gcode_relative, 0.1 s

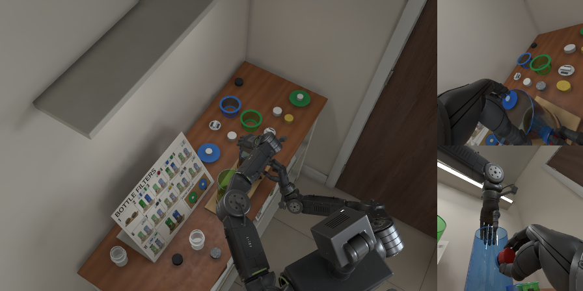R 578 -109 118, 84 54 1, 29 -47 84, 23, tips 11 19 104, 19 54 106, 3 55 106, -8 34 48, -18 34 44. L 635 -76 193, 0 0 -100, -99 -16 0, 81, tips 14 10 103, 18 -87 104, 3 -88 105, -10 -85 103, -24 -85 87. Base. Camera -113 482 1704, 46 -25 -85, -47 -88 0

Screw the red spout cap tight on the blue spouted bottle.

T1 G91 G1 X0.0 Y0.0 Z0.0 A1.3 B0.8 C0.2 S6.4
T2 G91 G1 X0.0 Y0.0 Z0.0 A0.0 B0.0 C0.0 S70.0
